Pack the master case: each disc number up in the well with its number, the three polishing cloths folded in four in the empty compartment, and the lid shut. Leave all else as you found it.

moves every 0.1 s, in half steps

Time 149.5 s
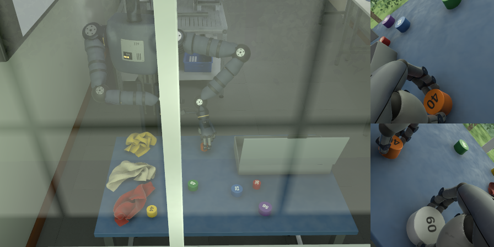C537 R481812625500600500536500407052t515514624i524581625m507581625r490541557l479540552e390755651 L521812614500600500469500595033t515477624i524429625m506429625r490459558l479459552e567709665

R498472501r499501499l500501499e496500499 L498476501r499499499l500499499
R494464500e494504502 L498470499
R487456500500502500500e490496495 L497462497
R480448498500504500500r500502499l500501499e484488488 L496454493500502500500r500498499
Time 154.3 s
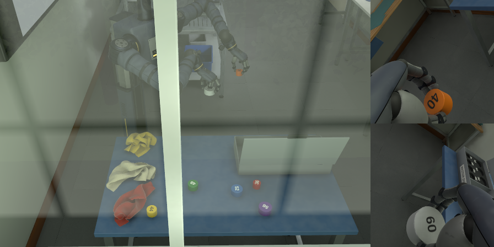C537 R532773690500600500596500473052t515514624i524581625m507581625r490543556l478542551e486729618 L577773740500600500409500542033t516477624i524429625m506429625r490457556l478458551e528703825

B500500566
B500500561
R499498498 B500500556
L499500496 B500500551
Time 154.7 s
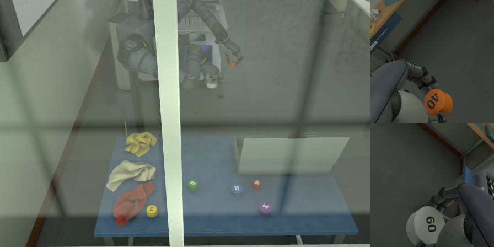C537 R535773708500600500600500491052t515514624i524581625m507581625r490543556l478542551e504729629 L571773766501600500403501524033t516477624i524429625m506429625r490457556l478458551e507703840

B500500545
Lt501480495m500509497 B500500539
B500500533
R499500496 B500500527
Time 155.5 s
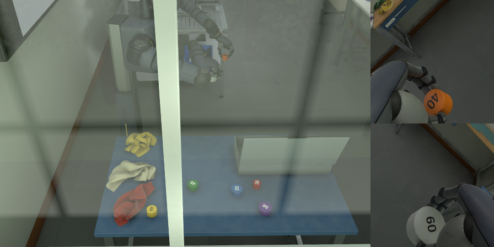C537 R536773724500600500600500507052t515514624i524581625m507581625r490543556l478542551e517729641 L561773787501600500400501508033t516477624i524429625m506429625r490457556l478458551e487703849

hold
hold
hold
B501500500
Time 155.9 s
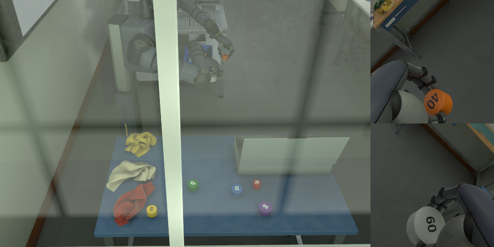C537 R536773723500600500600500507052t515514624i524581625m507581625r490543556l478542551e517729641 L561773787501600500400500508033t516477624i524429625m506429625r490457556l478458551e487703849

B507500500
B517500500
B527500500
B536500499
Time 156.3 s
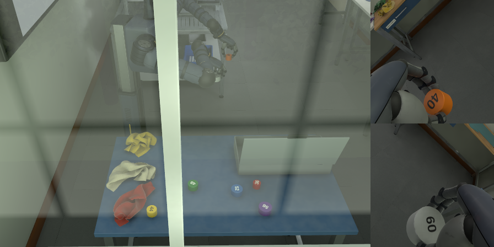C537 R544773722500600500600500507052t515514624i524581625m507581625r490543556l478542551e524729639 L569773785501600500400501508033t516477624i524429625m506429625r490457556l478458551e493703848

B544500499
B551500499
B558500499
B563500499
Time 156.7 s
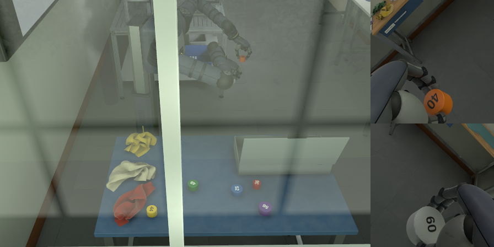C537 R566773716500600500600500506052t515514624i524581625m507581625r490543556l478542551e544729634 L592773779501600500400501509033t516477624i524429625m506429625r490457556l478458551e514703843

B567500499
B569500499
B570500499
B569500499
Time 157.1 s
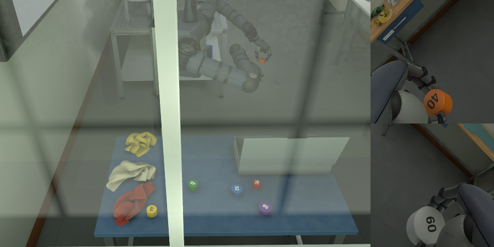C537 R596773709500600500600500506052t515514624i524581625m507581625r490543556l478542551e573729627 L621773772500600500400500509033t516477624i524429625m506429625r490457556l478458551e543703836

B566500498
B563500498
B558500499
B552500499
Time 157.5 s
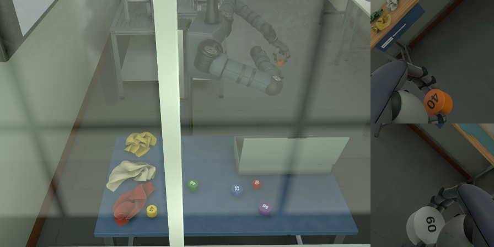C537 R621773702500600500600500506052t515514624i524581625m507581625r490543556l478542551e599729620 L647773765500600500400500509033t516477624i524429625m506429625r490457556l478458551e570703829

B544500499
B536500499
B527500500
B517500500
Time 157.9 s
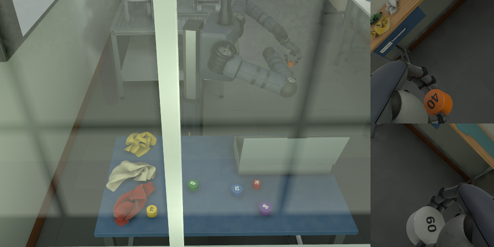C537 R635773698500600500600500505052t515514624i524581625m507581625r490543556l478542551e615729616 L662773761500600500400500509033t516477624i524429625m506429625r490457556l478458551e587703825

B508500500
B502500494
B499500481
B499500466
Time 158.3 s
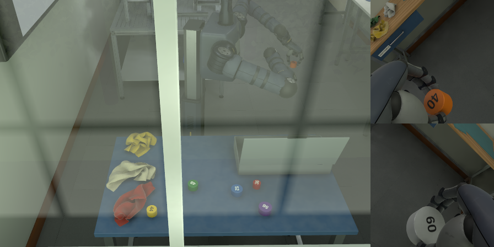C537 R636773695500600500600500502052t515514624i524581625m507581625r490543556l478542551e615729614 L664773757501600500401501513033t516477624i524429625m506429625r490457556l478458551e591703823

R501500496 L503500495 B500500452
B500500441
R501500496 L501500496 B500500433
L497498497 B500500429
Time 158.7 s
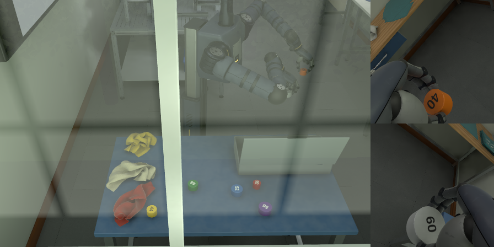C537 R635773676500600500599500484052t515514624i524581625m507581625r490543556l478542551e600729602 L674773732500600500405500531033t516477624i524429625m506429625r490457556l478458551e612703812

B500500427
B500500428
B500500433
B500500441
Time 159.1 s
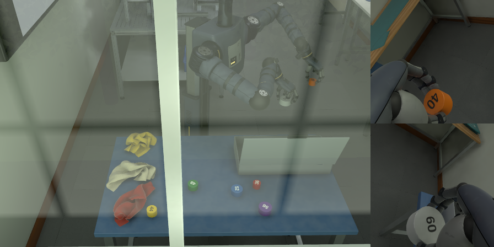C537 R629773659500600500594500466052t515514624i524581625m507581625r490543556l478542551e579729590 L678773706500600500412500548033t516477624i524429625m506429625r490457556l478458551e636704794

B500500451
L499498504 B500500464
B500500478
R501498502
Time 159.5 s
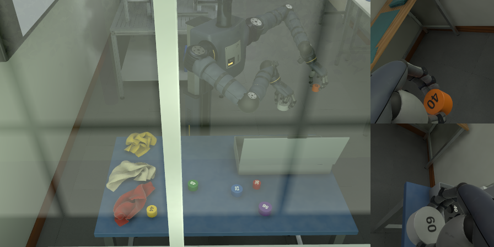C537 R624773648500600500589500455052t515514624i524581625m507581625r490543556l478542551e567729586 L679773689501600500418500558033t516477624i524429625m506429625r490457556l478458551e646703782

R501498504 L501500504
hold
hold
hold
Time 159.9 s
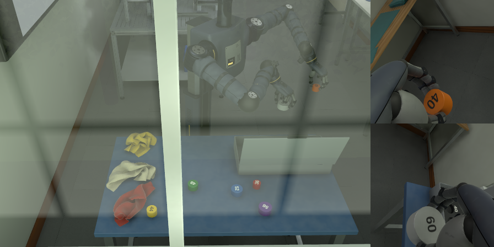C537 R625773649500600500589500455052t515514624i524581625m507581625r490543556l478542551e567729586 L679773690500600500418500558033t516477624i524429625m506429625r490457556l478458551e646703782

R499500498
hold
Rt503522496
hold
hold
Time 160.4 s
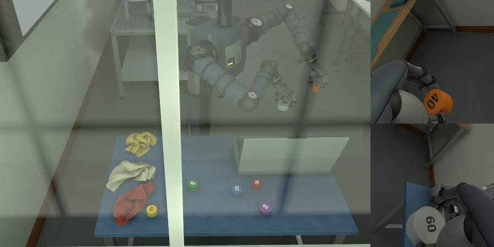C537 R625773648500600500589500455052t516514624i524581625m507580625r490543556l478542551e567729586 L679773690500600500418500558033t516477624i524429625m506429625r490457556l478458551e646703782

R498500488500502500500
R497502476
R497504461500504500500
R495506449500506500500
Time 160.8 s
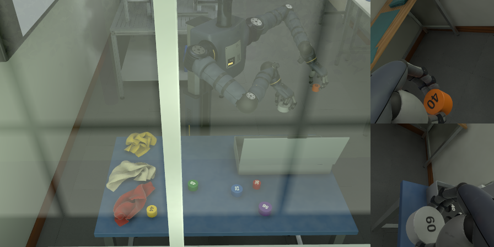C537 R624774644500600500589500454052t517514624i524581625m507580625r490543556l478542551e564728583 L679773690500600500418500558033t516477624i524429625m506429625r490457556l478458551e646703782

R495508435500508500500t500522496m499490498
R494510425500510500500
R495510420500510500500
R495510420500510500500
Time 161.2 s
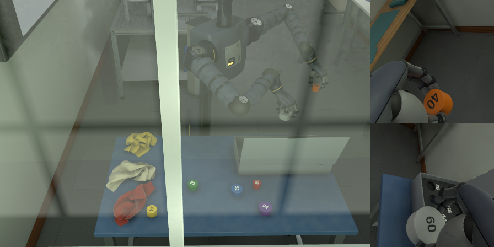C537 R624776628500600500585500448052t516514624i524581625m506580625r490543556l478542551e554727575 L679773690500600500418500558033t516477624i524429625m506429625r490457556l478458551e646703782

R495510420500510500500
R495510420499510498500
R494510418499510498500e449500476
R494512418500510500500e452500479
